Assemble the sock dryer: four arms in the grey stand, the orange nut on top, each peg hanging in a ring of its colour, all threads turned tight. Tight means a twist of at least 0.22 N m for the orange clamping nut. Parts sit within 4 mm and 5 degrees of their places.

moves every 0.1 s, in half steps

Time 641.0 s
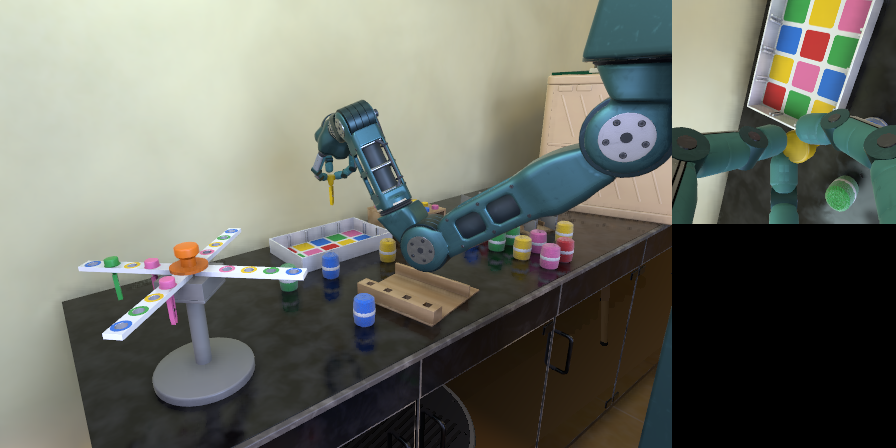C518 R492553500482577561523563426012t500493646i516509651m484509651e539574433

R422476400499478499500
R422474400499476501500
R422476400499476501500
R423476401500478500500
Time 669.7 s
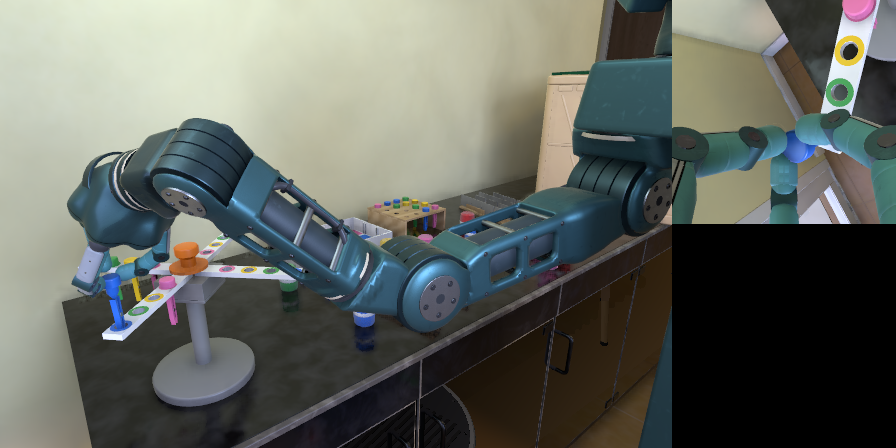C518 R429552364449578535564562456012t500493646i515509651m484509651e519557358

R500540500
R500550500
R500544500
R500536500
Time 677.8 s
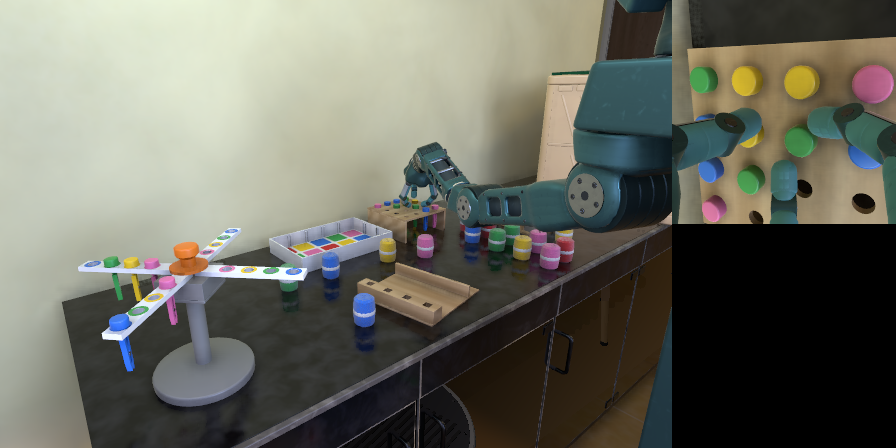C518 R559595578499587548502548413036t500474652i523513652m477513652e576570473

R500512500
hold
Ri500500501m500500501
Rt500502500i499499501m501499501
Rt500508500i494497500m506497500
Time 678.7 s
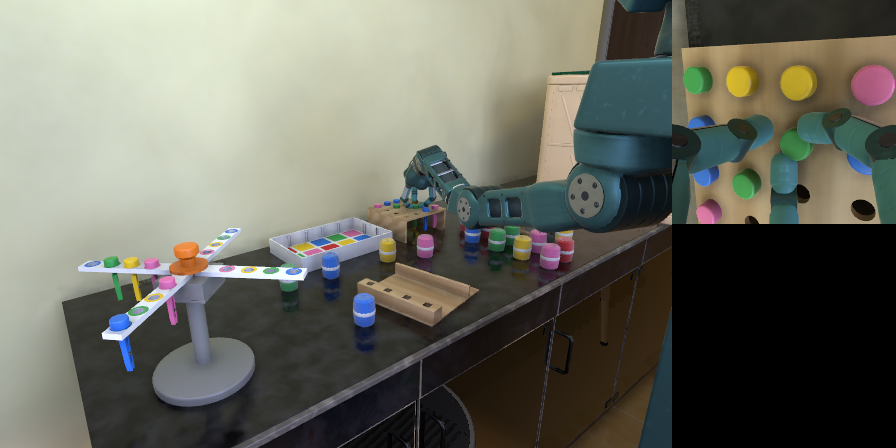C518 R559597578499587549502549413019t500485650i516509651m484509651e576570473

Rt500510496i485491492m515491492
Rt500506497
Rt500502499
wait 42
R500496500
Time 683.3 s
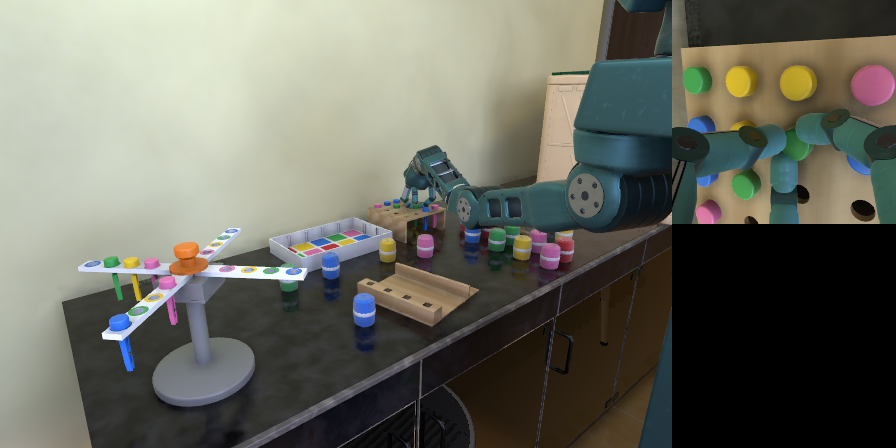C518 R559597578499587549502549413013t500492647i516509651m484509651e576570473

R500492500
R500490500
R500490500
R500490500
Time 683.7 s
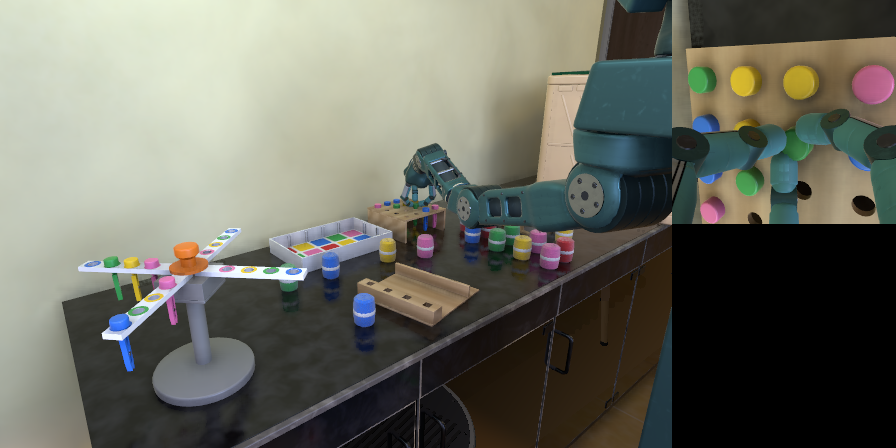C518 R559595578499587549502549413013t500492647i516509651m484509651e576570473

R500490500
R500490500
R500486500
R500476500
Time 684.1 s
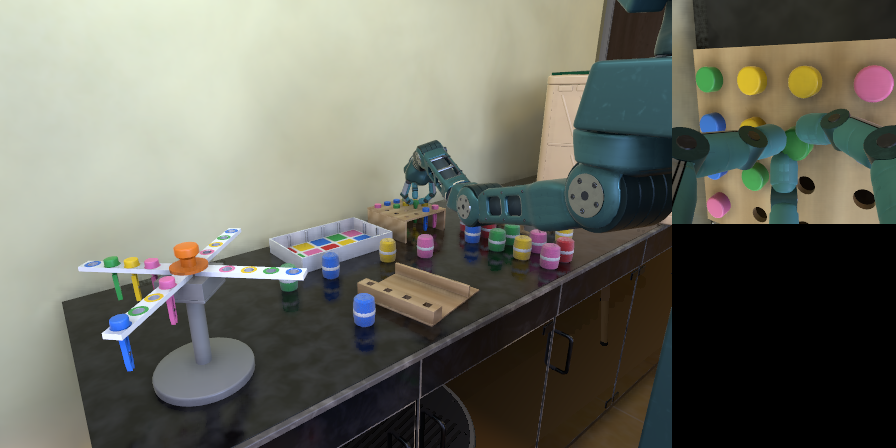C518 R559593578499587549502549413013t500492647i516509651m484509651e576569473

R500464500
R500454500
R500452500
R500468500
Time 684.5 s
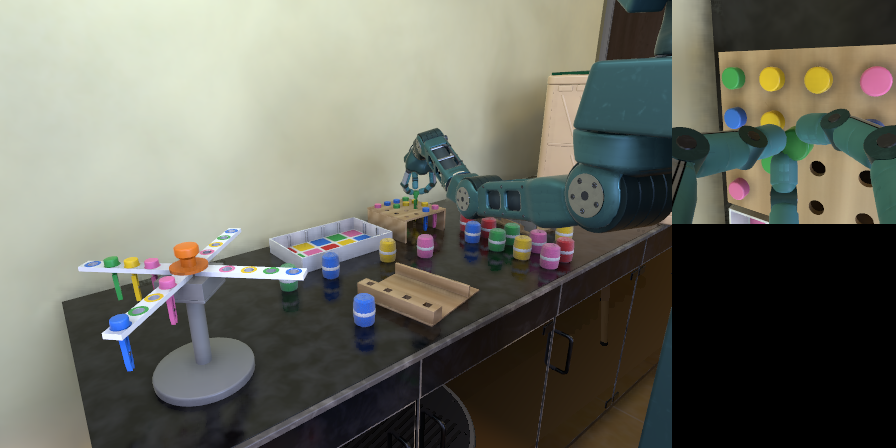C518 R559584578499587549502549413013t500492647i516509651m484509651e575564475

hold
hold
hold
hold
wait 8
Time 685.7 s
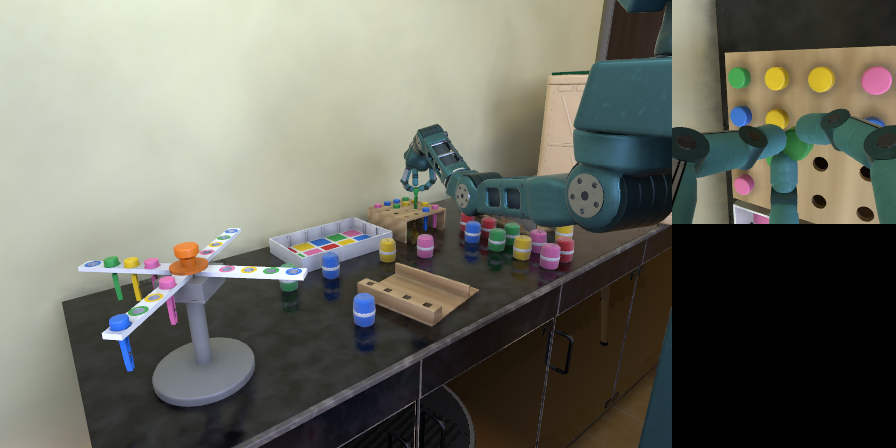C518 R559583579499587549502549413013t500492647i516509651m484509651e575563475

hold
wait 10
R500480500
R499458499
R488438489499502504500
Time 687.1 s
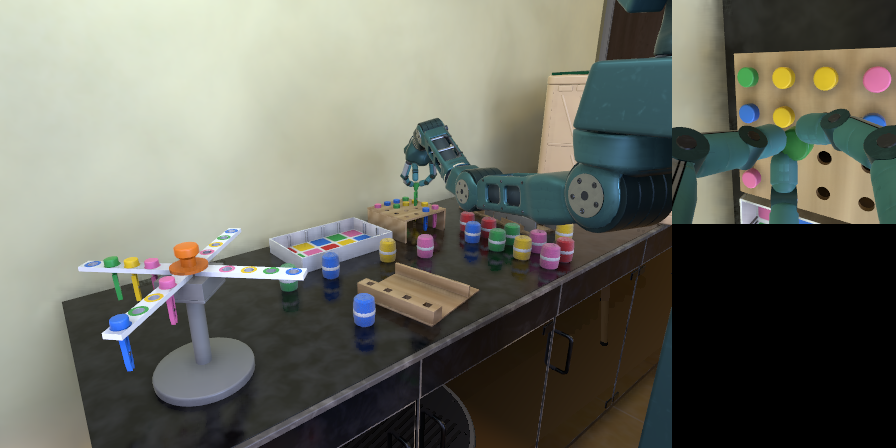C518 R559578578499587549502549413013t500492647i516509651m484509651e575561475

R474432475497508509500
R453428454497518517500
R434426436496528524500
R422432425492534531500
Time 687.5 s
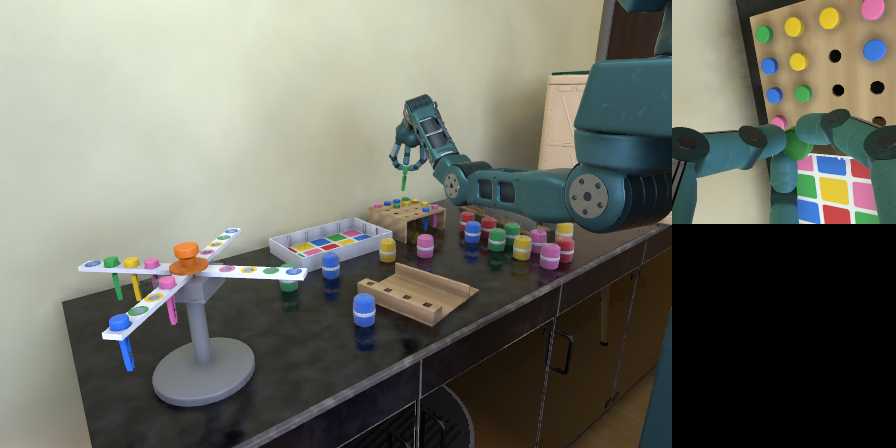C518 R548563568493588547482546413013t500492647i516509651m484509651e569557474

R415440421489540534500
R415446418487546537500
R414452417485548538500
R414456414484548540500
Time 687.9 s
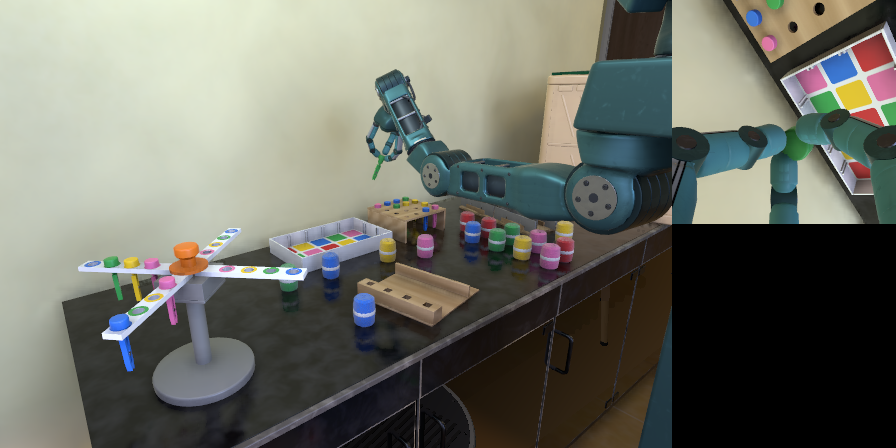C518 R529552551483588544444528422013t500492647i516509651m484509651e555550469

R412460412485548541500
R415464410494540544500
R418468410505532549500
R423476412517518555500
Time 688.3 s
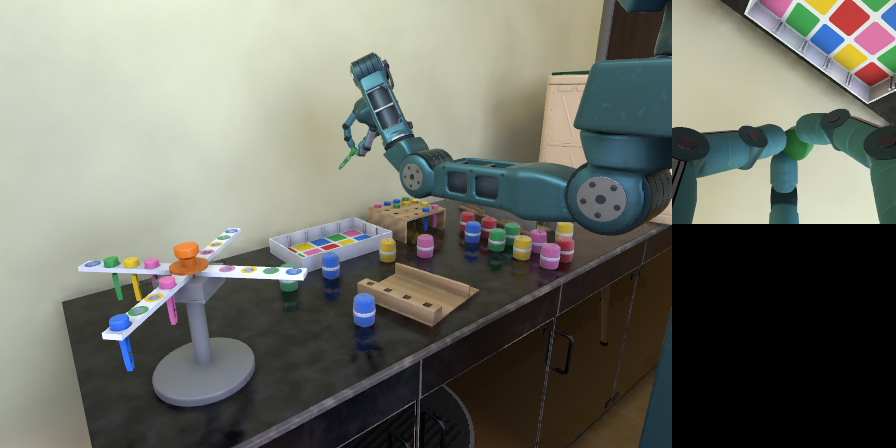C518 R511544533466579551420504440013t500492647i516509651m484509651e543548462

R431480416525508558500
R436484416527502567500
R436486413523498577500
R438488415513494585500
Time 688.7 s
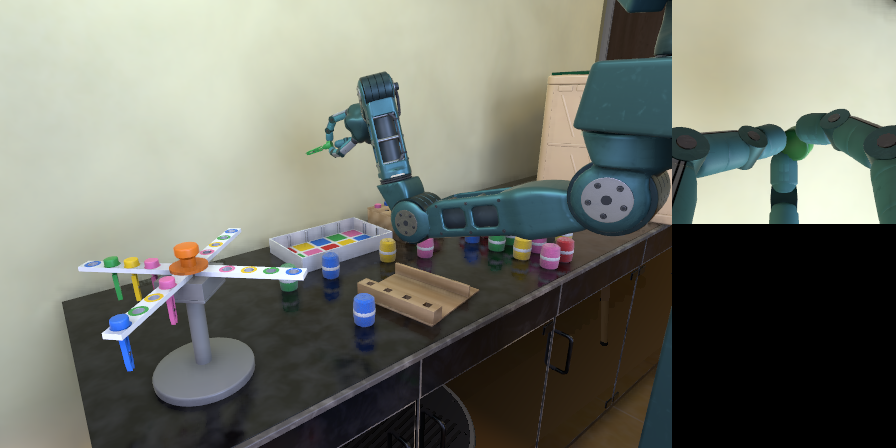C518 R495539516436543563424475440013t500492647i516509651m484509651e538568452

R442488419502492588500
R448490425486490587500
R452492429473488585500
R456492433462488580500
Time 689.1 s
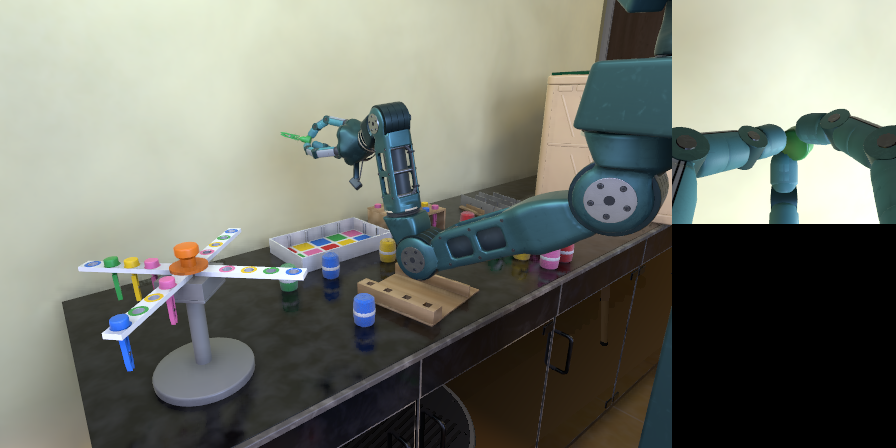C518 R484536500418502557458430442013t500492647i516509651m484509651e539584444

R458492437452486576500
R461492440445484569500
R464492440437482562500
R466492440430482555500
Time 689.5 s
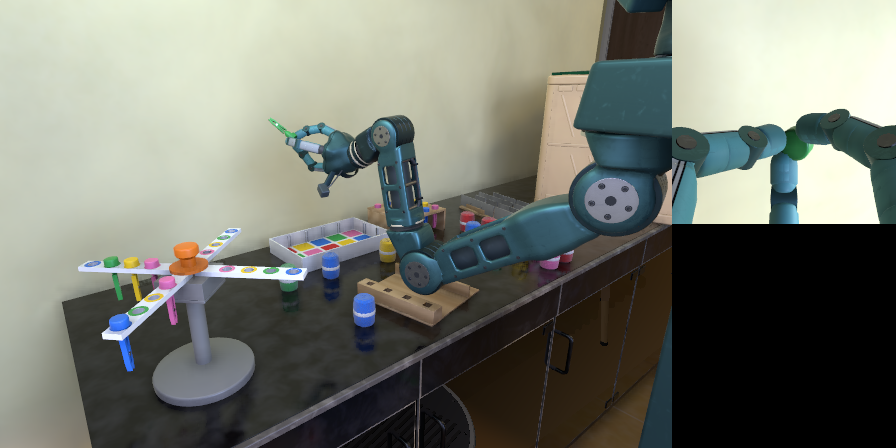C518 R475534487416482551505403475013t500492647i516509651m484509651e540589440

R468492441426482548500
R468492441423480540500
R468490441419480533500
R469490440416480524500
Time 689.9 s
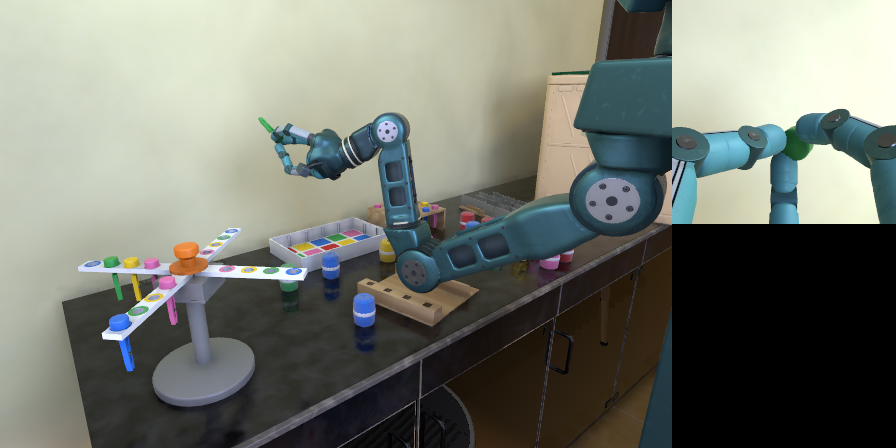C518 R468532474414486550533411532013t500492647i516509651m484509651e539588439

R471490438413480516500
R469490437412482504500
R469490434412482496500
R469490428412482487500
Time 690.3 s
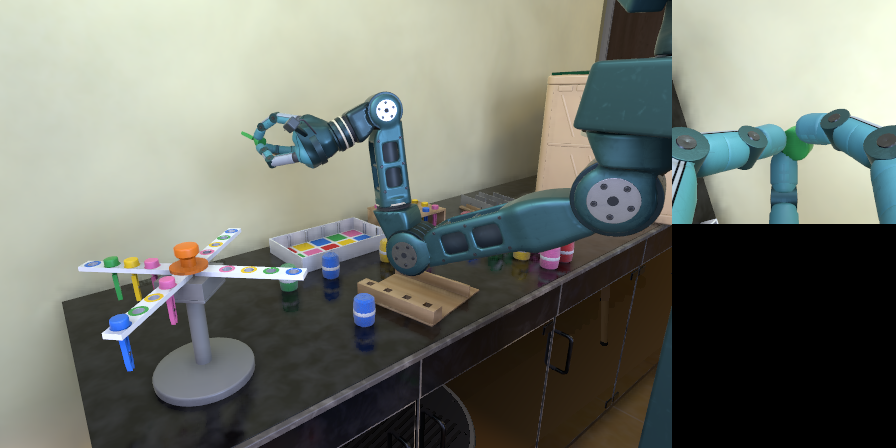C518 R461531460409512539529450582013t500492647i516509651m484509651e534580441

R469490426415484479500
R466488420417486468500
R465488413421486458500
R463490403430486449500
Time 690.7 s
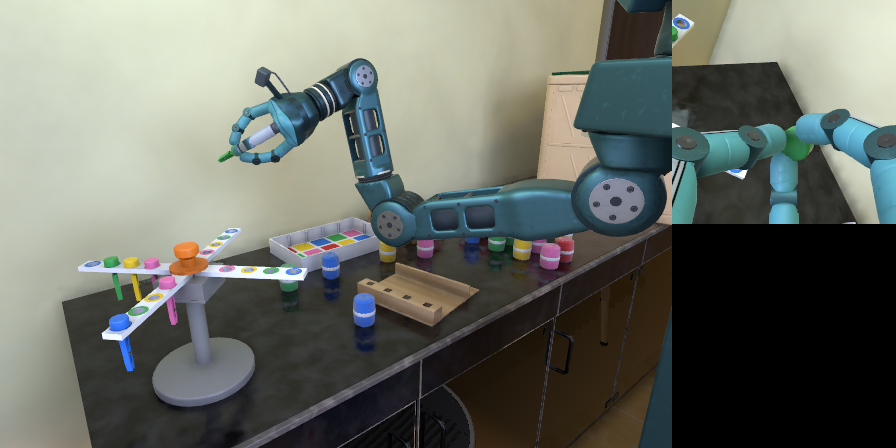C518 R453530442414550512514500599013t500492647i516509651m484509651e527564440

R463492395437486442500
R461492385447490437500
R461494382458494437500
R464498376464500443500
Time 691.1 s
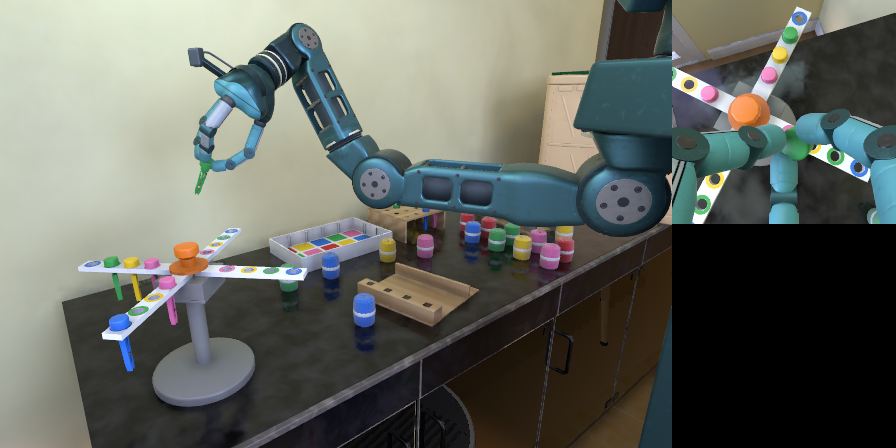C518 R445529417445581482515531594013t500492647i516509651m484509651e518543430

R467504376468510452500
R468510378471520461500
R470514379471530469500
R474518383474532475500
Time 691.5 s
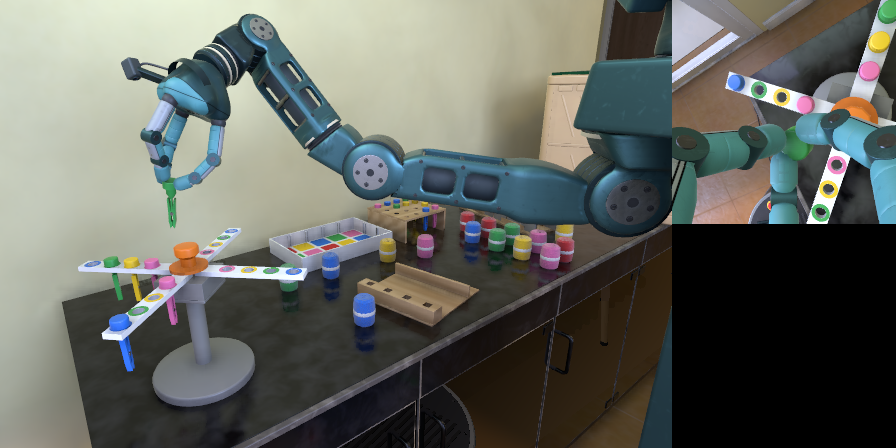C518 R439531391464588469539544581013t500492647i516509651m484509651e513534415

R475524393477528481500
R480526414483522486500
R488528438487516490500
R492526462491508494500
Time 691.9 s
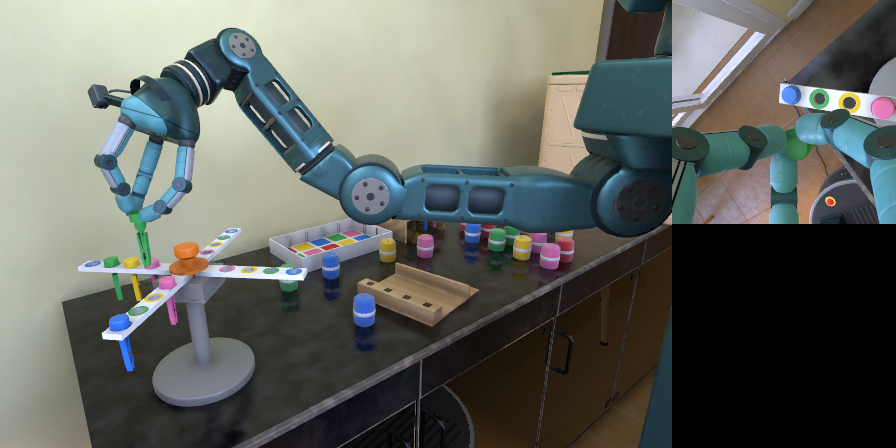C518 R435537374468588464555548568013t500492647i516509651m484509651e510540403

R495524476496504496500
R497522486
R498518490499502499500
R499510496
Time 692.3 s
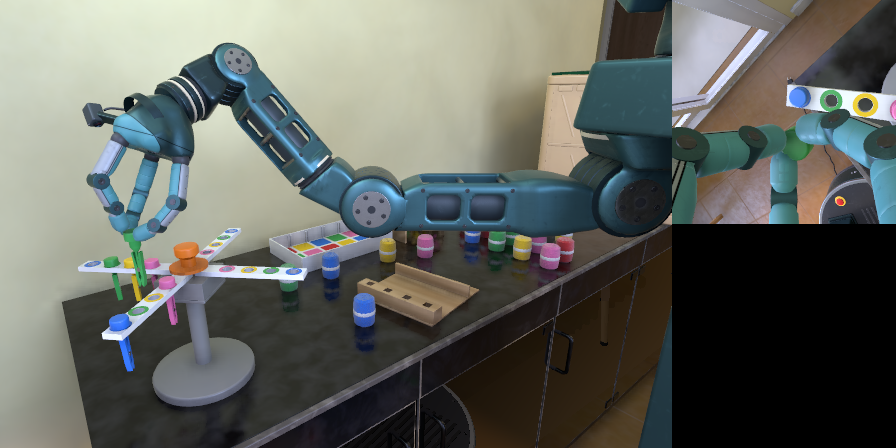C518 R434541371469588463557548567013t500492647i516509651m484509651e510544401

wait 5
R501500501
hold
hold
hold
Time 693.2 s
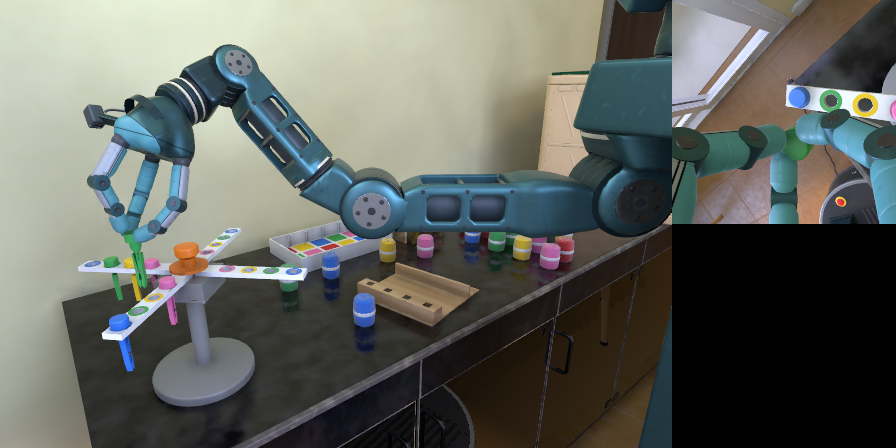C518 R434541371469587463557548567013t500492647i516509651m484509651e510545401

R492512500i485491491m516491491
R483524500t500501500i484491491m517490491
R484532499t500501499i483490490
R490530499
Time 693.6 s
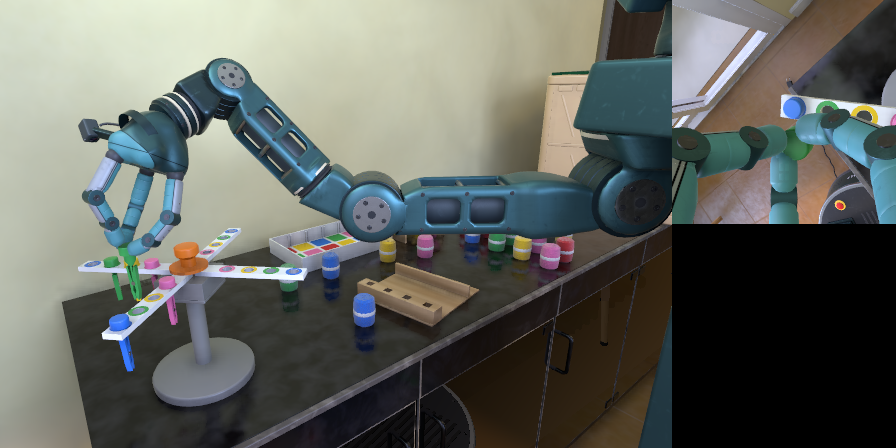C518 R432546371469588463557548567012t500493646i515509651m485509651e510546401

R496524499m517490490
R499520501
R500520500
R500520500
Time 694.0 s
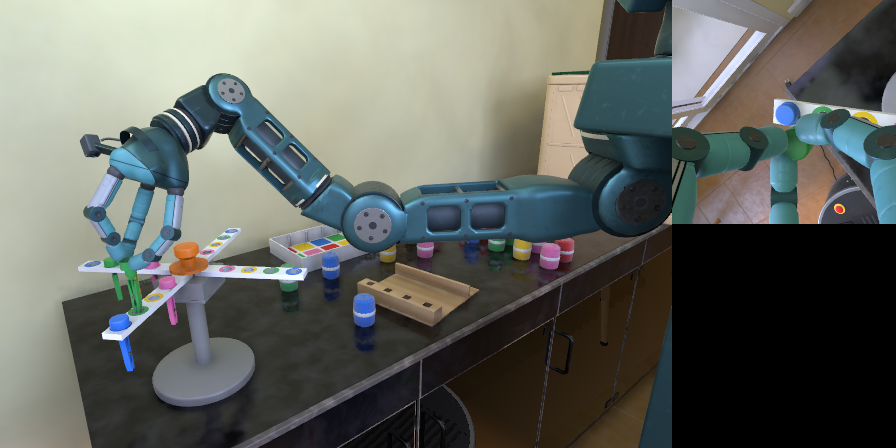C518 R431551371469587463557548567012t500493646i515509651m485509651e510550401

R500514500
hold
hold
R501520501
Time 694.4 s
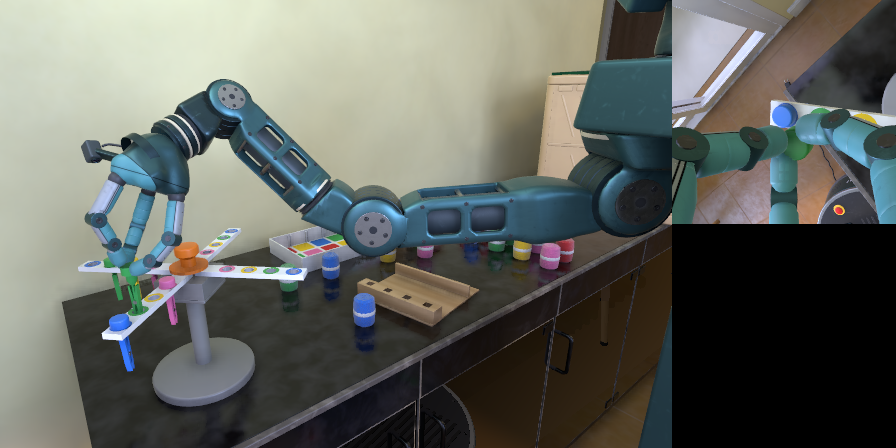C518 R431552371469587463557548567012t500493646i515509651m485509651e511552401

R500542500
R500552500
R500544500
R500534500
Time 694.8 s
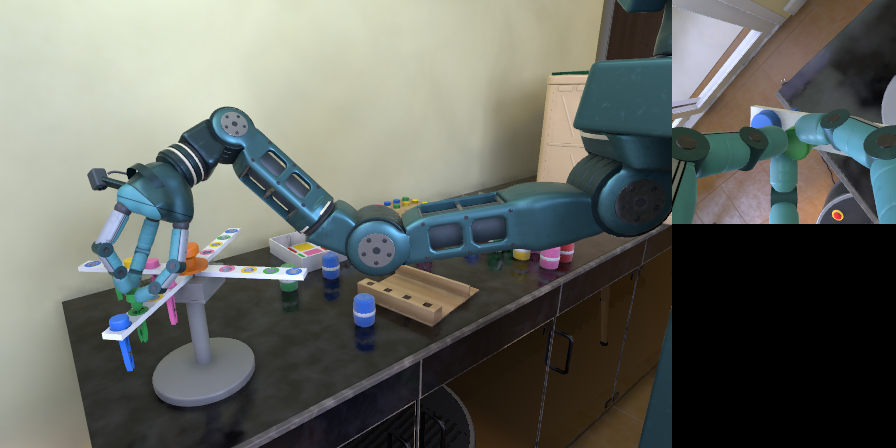C518 R431562371469587463557548567012t500493646i515509651m485509651e512559401

R500526500
R500522497
R500522497501500499500
R499530496m516491491
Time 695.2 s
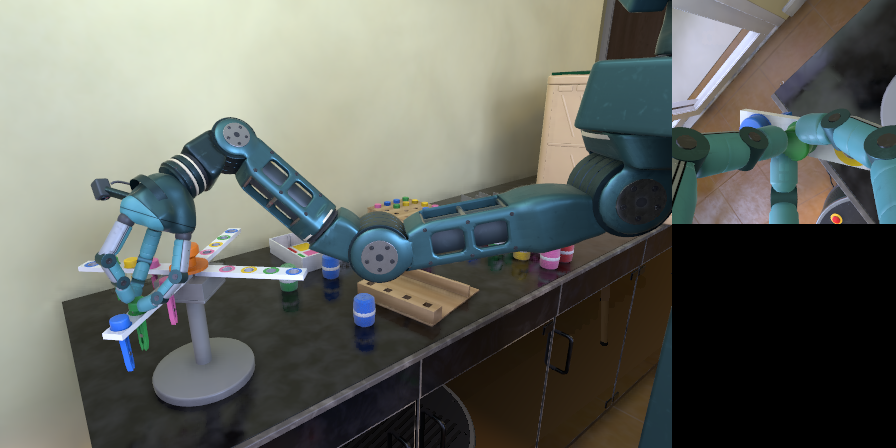C518 R431565372468587463556548567011t500493646i515509651m485509651e512562400

R497532494
R499526496
hold
hold
hold
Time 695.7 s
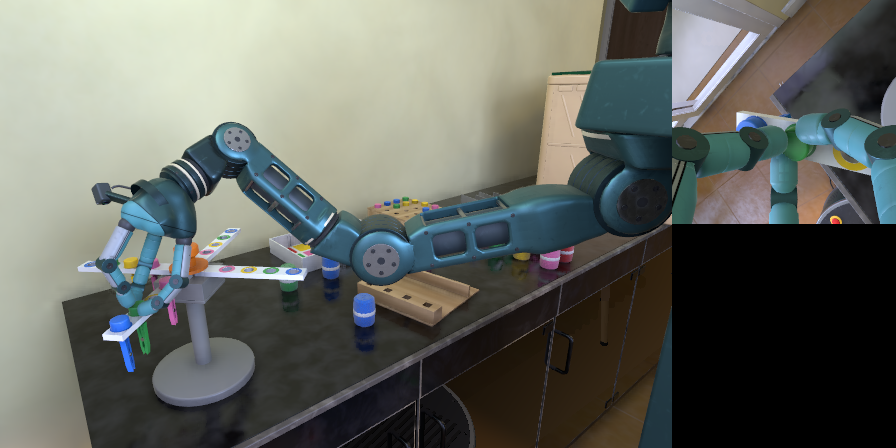C518 R431566371468587463556549567011t500493646i515509651m485509651e513563400

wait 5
R499510499
R500500500i484491491
R500500500t500496502i489494494m511494494
Rt500487505i499499499m501500499
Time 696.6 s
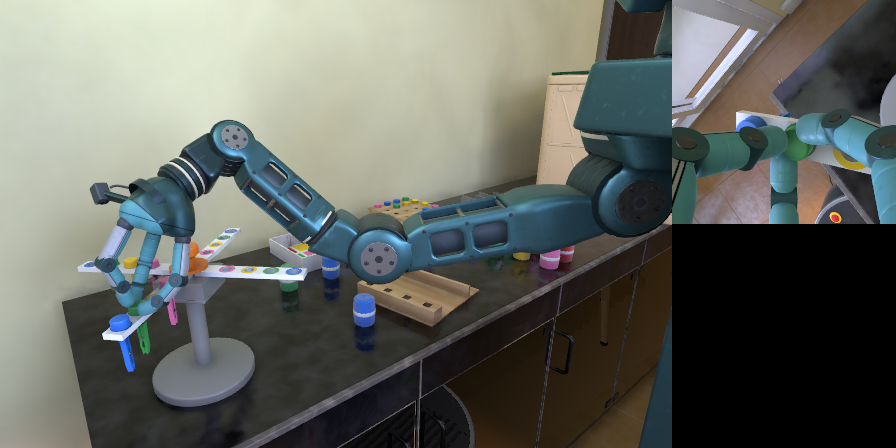C518 R431566371469588464557548567012t500492646i516509651m485509651e512562400

Rt500482506i506503501m494504501
Ri507504502m493504502
R500502500i507504502m493504502
R500498500i507504502
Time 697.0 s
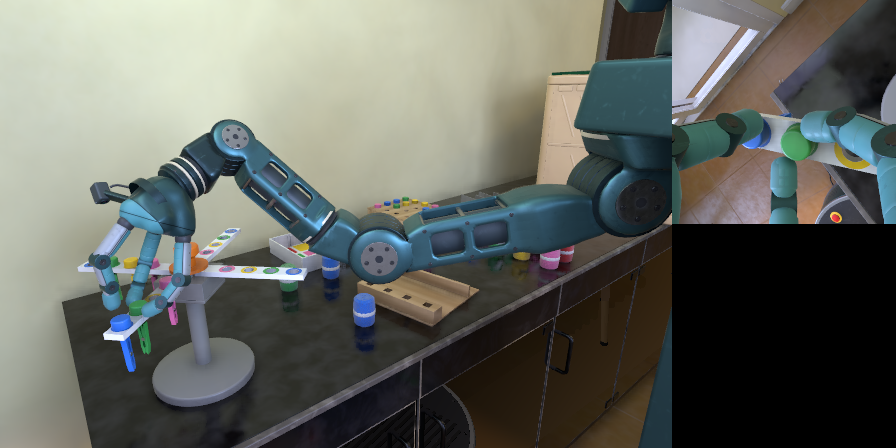C518 R431566371469588463557548567031t500475652i519511651m479512652e512562400

R500482500m499501500
R502460507i506504502
R513440529499506501500i502501501
R527432559499512501500i498499500
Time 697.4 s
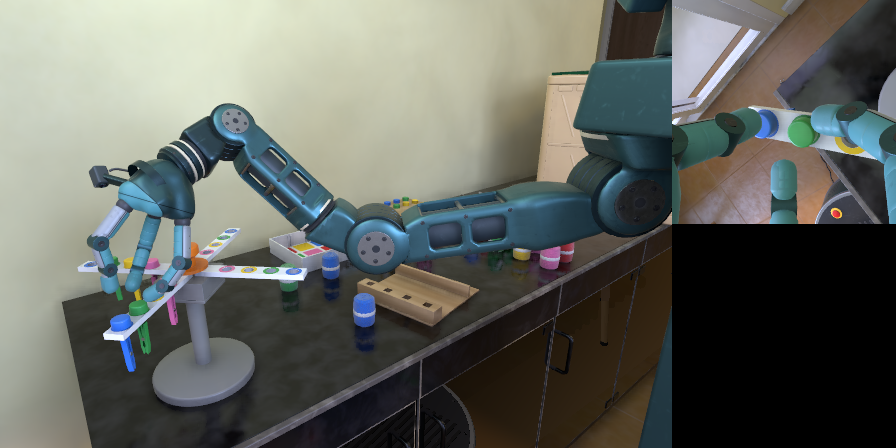C518 R432559373469588464558548566037t500475652i525515653m477513653e512558402

R537434586499518501500
R544444604499522501500
R550468615499526501500
R552490619500526500500
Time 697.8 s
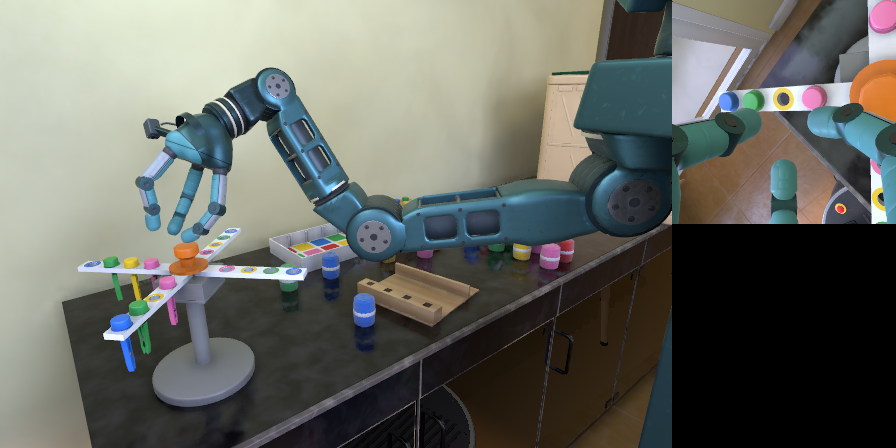C518 R442547394461587468566550556036t500475652i523513653m477513653e514559413

R553504621500528500500
R553512621499530501500
R553518621499532501500
R553522618499532501500
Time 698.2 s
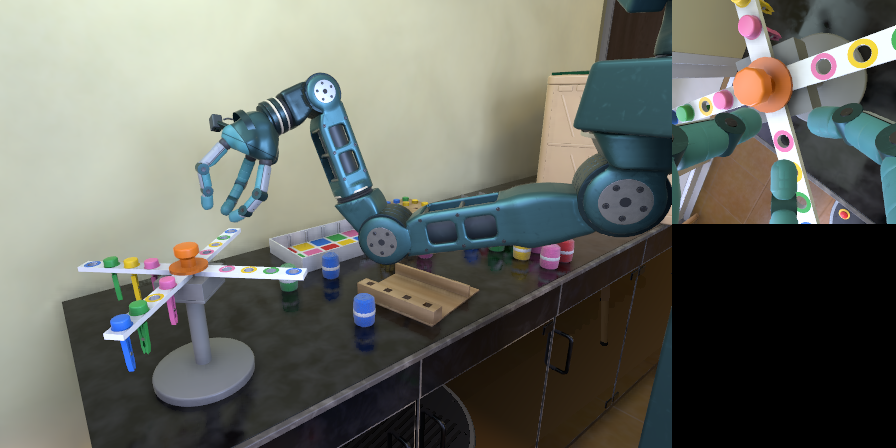C518 R453549419454586477576551540036t500475652i523513653m477513653e521567427

R554524616499532501500
R556526618499532501500
R557524616499532501500
R559524615499532501500
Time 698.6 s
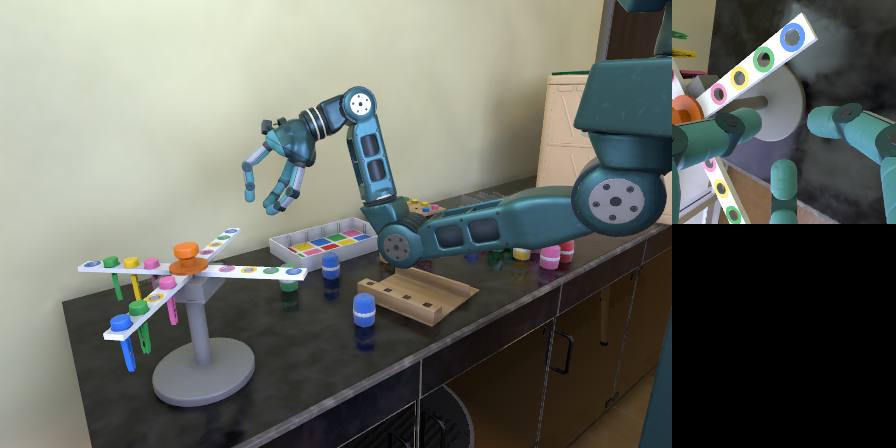C518 R465554444448585487582553520036t500475652i523513653m477513653e531575440

R560522614501534501500
R561524612501534501500
R564524612500534503500
R566524611500534503500
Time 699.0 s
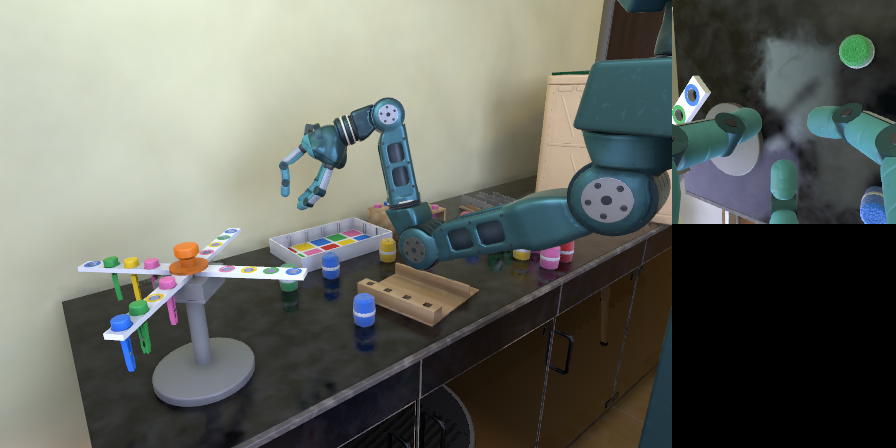C518 R479559468445584500584555499036t500475652i523513653m477513653e543581449

R568524608501534501500
R571522608501534501500
R573522606500534503500
R574522605500534503500
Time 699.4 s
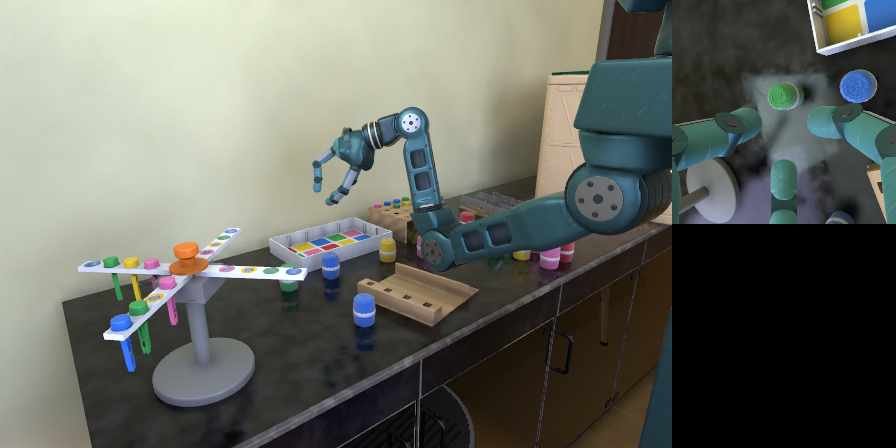C518 R494564491445583514580557479036t500475652i523513653m477513653e555586456

R575524603501534501500
R577524602503534503500
R578526600503532503500
R580524602503532503500
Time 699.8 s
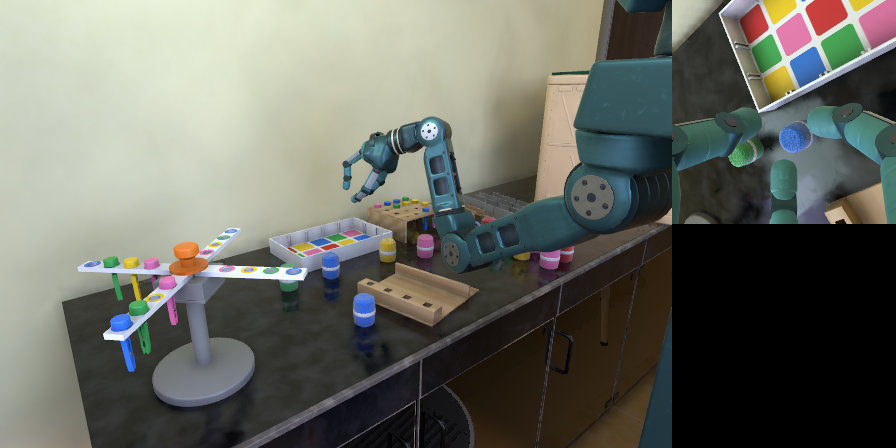C518 R511569512448581527572558461036t500475652i523513653m477513653e567590460

R581524600501532501500
R582526599501532501500
R582526596503530503500
R585526596503530503500
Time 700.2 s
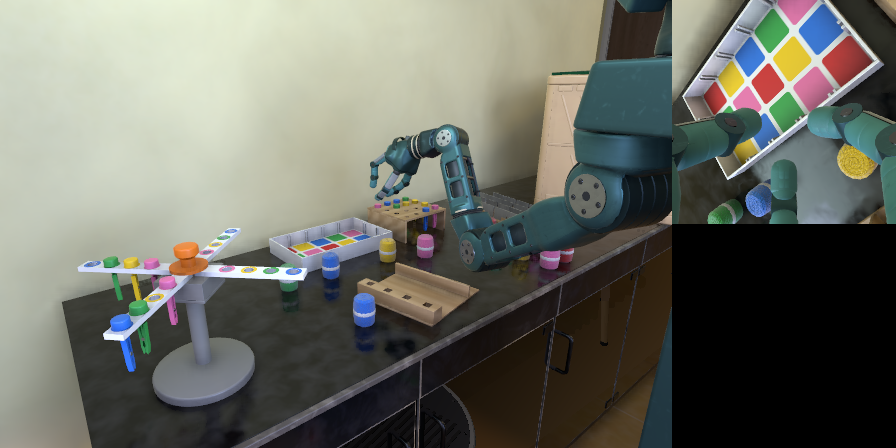C518 R529574533454580539560560447036t500475652i523513653m477513653e577591462

R585526596504530501500
R584524595504528501500
R584526595503526500500
R585526593503526500500
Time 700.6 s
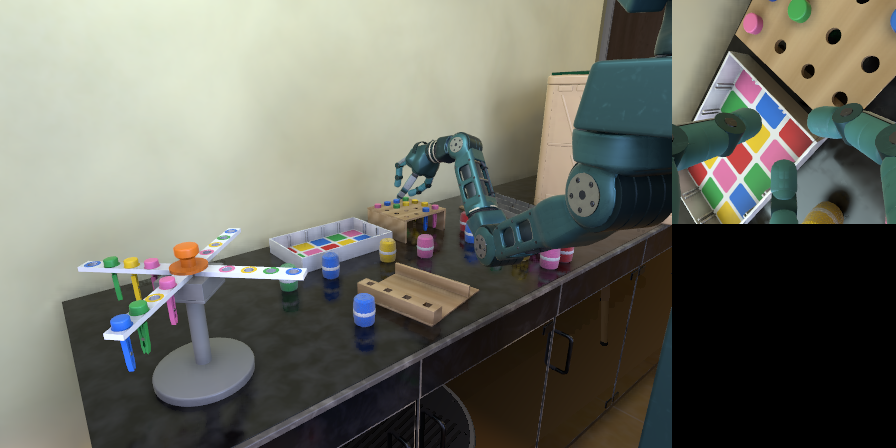C518 R548580553463579548548561437036t500475652i523513653m477513653e585589465

R582526590504524501500
R574524582503520503500
R558518567501516501500
R545514552503512500500
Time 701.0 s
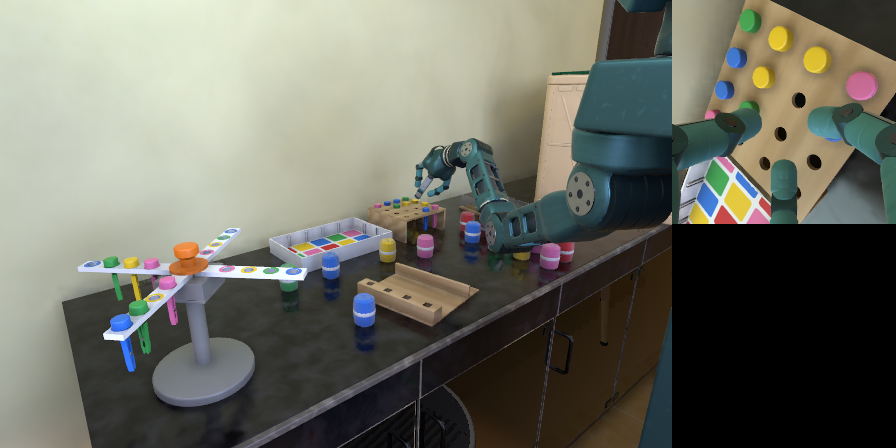C518 R564585570469578554537562431036t500475652i523513653m477513653e591583469

R530508535503508500500
R520506525503506500500
R513504518501504499500
R510504513500504500500
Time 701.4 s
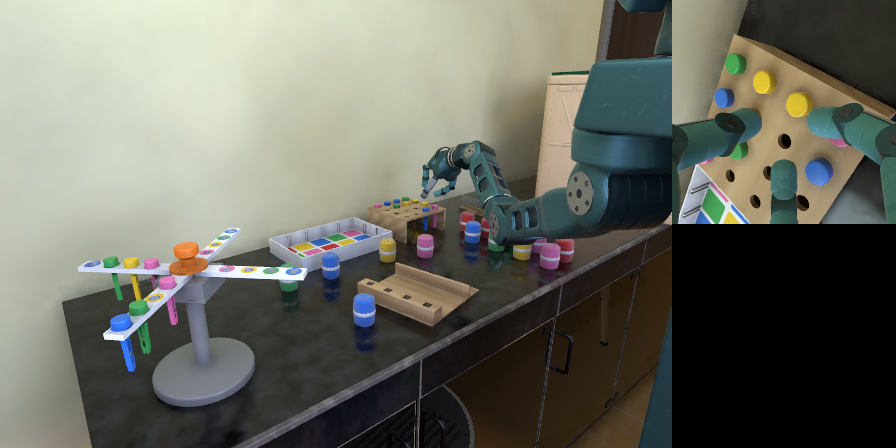C518 R570587576472578556534563430036t500475652i523513653m477513653e593580471

hold
R501500501
R500500500
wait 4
R497500500
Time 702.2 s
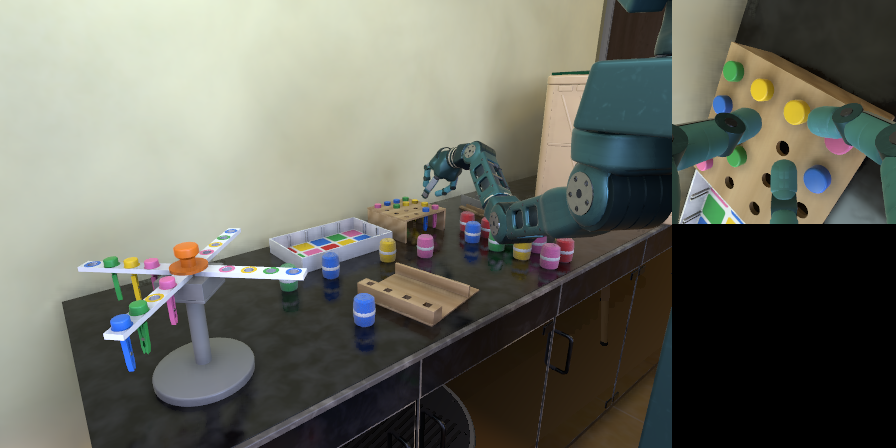C518 R570587577473578557533563430036t500475652i523513653m477513653e594579471

hold
hold
hold
R495510511
R488520524
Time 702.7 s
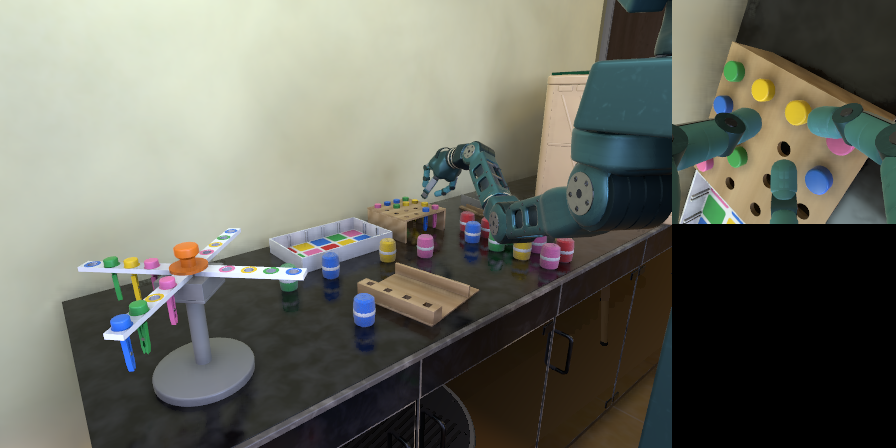C518 R570588578473578557533563430036t500475652i523513653m477513653e593579472

R485524530
R485524530
R490524519
R496524507
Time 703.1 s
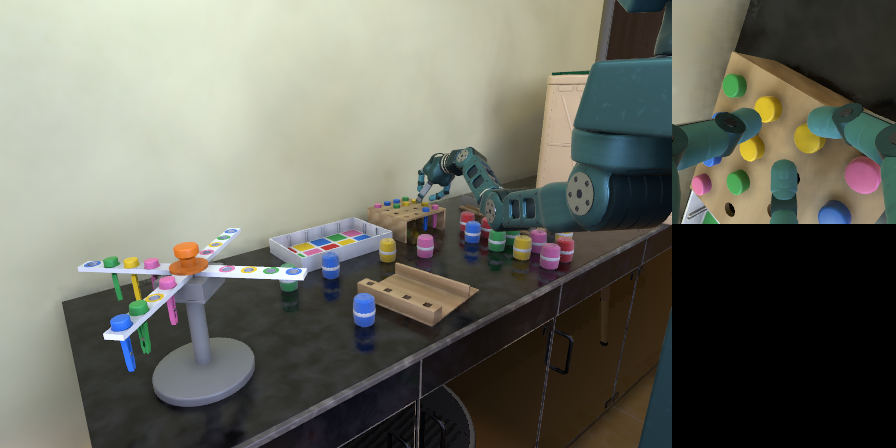C518 R567593584473578557533563430036t500475652i523513653m477513653e592573474

R499524501
R500518500
R500510500
hold
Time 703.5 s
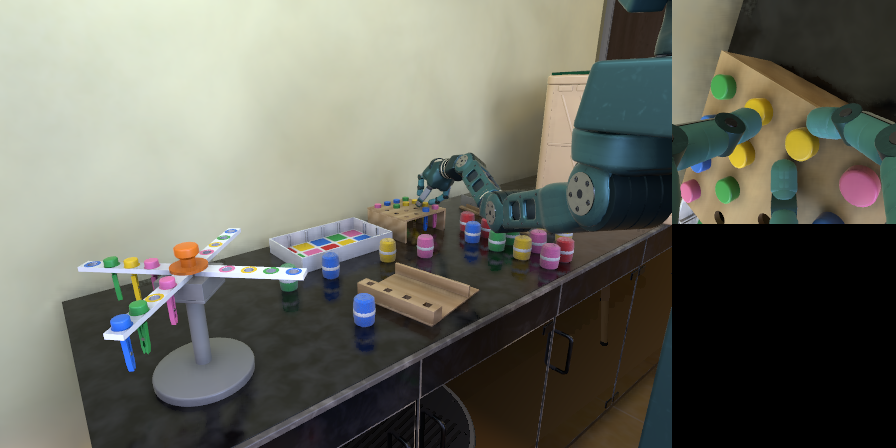C518 R567596584473577557533563430035t500475652i522513653m477513652e592574474

hold
Rt500502500i498499500m502499500
Rt500508500i493496500m507496500
Rt500511500i490494500m510494500
Rt500502499i497498499m503498499
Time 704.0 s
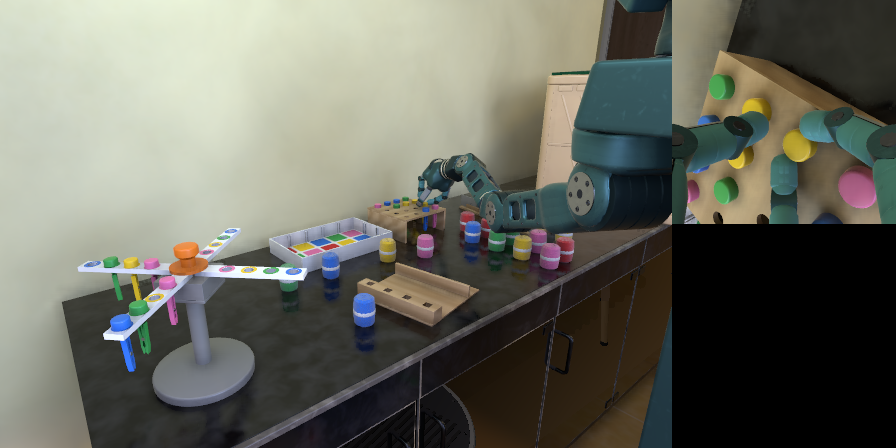C518 R567596584473578557533563430022t500482652i517510653m483510653e592574474

Rt500504497i493496496m507496496
Rt500507495i487493492m512493492
Rt500510496i485491492m515491492
Rt500506497
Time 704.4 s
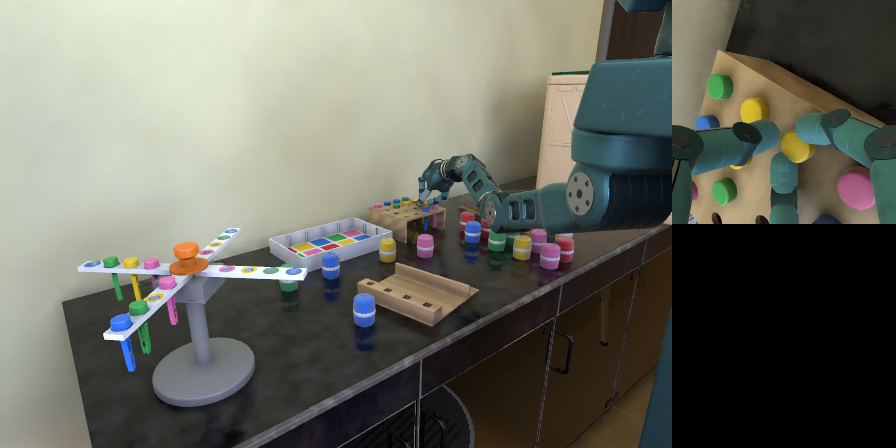C518 R567597584473578557533563430015t500489648i516509651m484509651e592574474

Rt500502499i486492492
hold
hold
hold
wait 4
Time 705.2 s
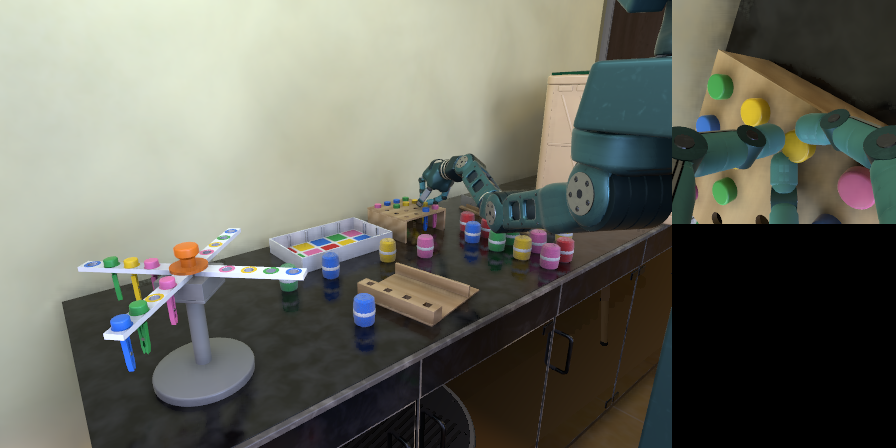C518 R567597584473578557533563430013t500491647i515509651m484509651e592574474

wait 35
R500496500
R500492500
R500490500
R499490499
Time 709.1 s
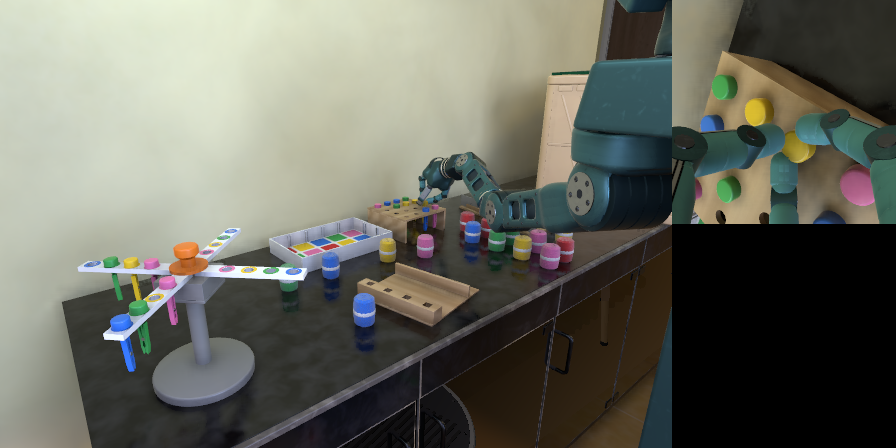C518 R567595584473578557533563430013t500491647i515509651m484509651e592574474

R499490499500498500500
R500490500
R500490500
R500488500
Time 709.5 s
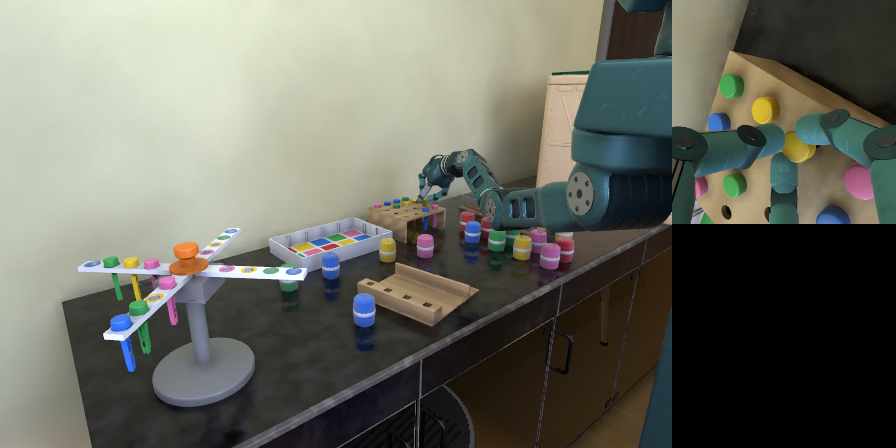C518 R567593584472578556534563430013t500491647i515509651m484509651e592573474

R500476500
R500464500
R500454500
R500452500
